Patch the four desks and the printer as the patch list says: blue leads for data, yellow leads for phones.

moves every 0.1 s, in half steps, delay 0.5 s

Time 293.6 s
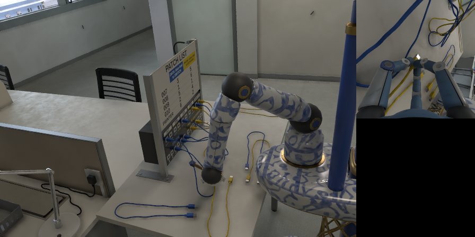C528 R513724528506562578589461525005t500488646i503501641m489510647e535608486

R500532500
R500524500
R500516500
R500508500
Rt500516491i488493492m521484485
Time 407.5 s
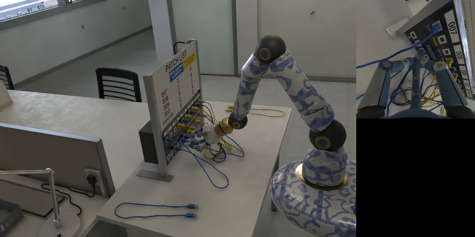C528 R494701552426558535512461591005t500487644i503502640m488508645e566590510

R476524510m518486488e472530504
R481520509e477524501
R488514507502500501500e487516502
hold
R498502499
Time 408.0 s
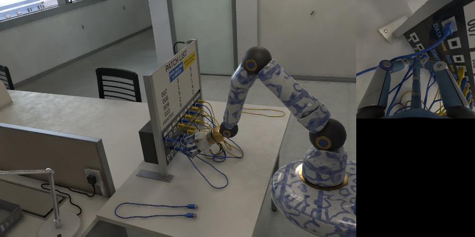C528 R485710556425556536513460591005t500487645i503502640m489509646e556600515

hold
R500500500
hold
R499498502
R488496505501506498500
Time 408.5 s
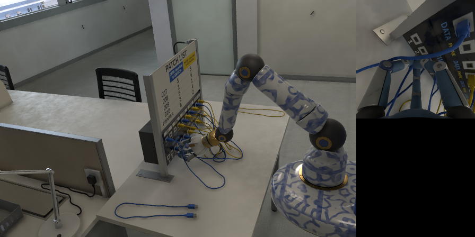C528 R481715558425555536514459590005t500487645i503501640m489509646e552605516

R479494508501508498500
R479494506501506498500
R488498507
R490498505
R490500505
R491500503
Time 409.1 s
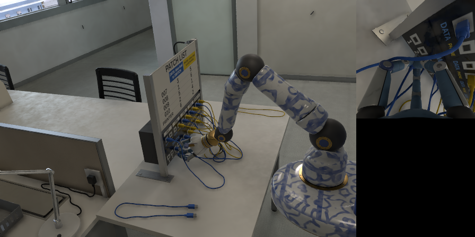C528 R480715559426555538515459590005t500487645i503501640m489509646e551605515

R491498503t500515492i492495495m520485486
Rt500517491i489494493m522484484
Rt500519489i487493491m525483481
Rt500520488i486492489m526482479
hold
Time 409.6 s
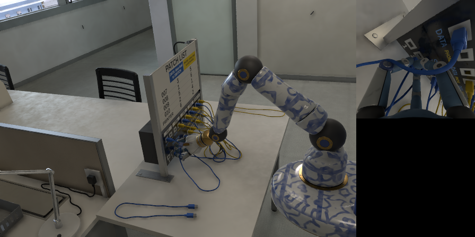C528 R476714560427556540517459590005t500487645i503501640m489509646e550606514

hold
R498502501
R502502499
R507502496
R509502497t500518491i489493492m523483483
R509500497t500514493i493496495m518486487
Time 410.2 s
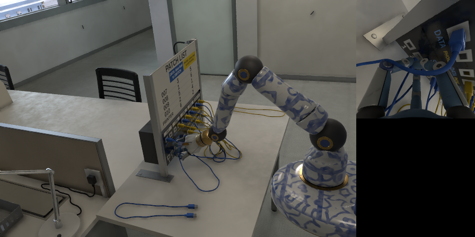C528 R476714560427556540517459589004t500487645i502501639m489509646e550606514

hold
R502500499m519486487
hold
hold
R500500500503498505500
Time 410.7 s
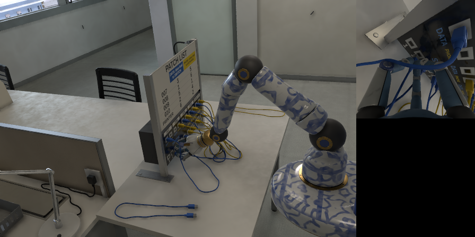C528 R477714560427556540517459589004t500487645i502502640m489510646e550605514

R502500501505496510500
R502500501507496512500
R500500500507496512500
hold
R498500501
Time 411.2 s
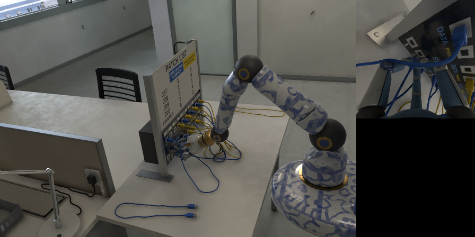C528 R478714559427555540517459589005t500487645i502502640m489510646e550605514

R493498502499500502500
R491498503
R491500503
R493500504
hold
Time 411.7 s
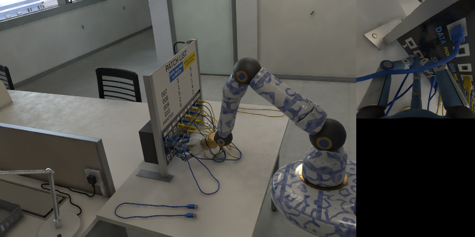C528 R478714559421547540518456588004t500487645i502502640m489510646e549608516

Rt500516491i491494494m521483485
Rt500518489i488493491m523482482
Rt500521488i486492489m525481479
R496500501
R491500503
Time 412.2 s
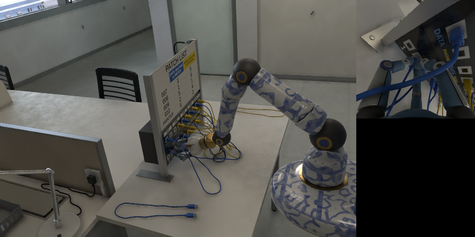C528 R476714560421547540518456588004t500487645i502501640m490510646e549609517

R488500505
R486500506
R486500506
hold
hold
R491500503
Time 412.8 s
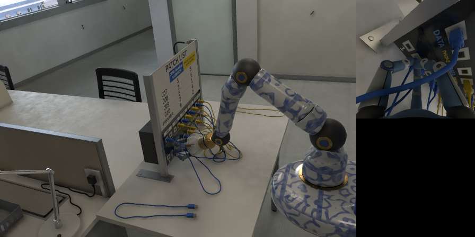C528 R475714561421547540518456588003t500488645i502501639m490510646e549609517

R488500505
hold
hold
R491502503
hold
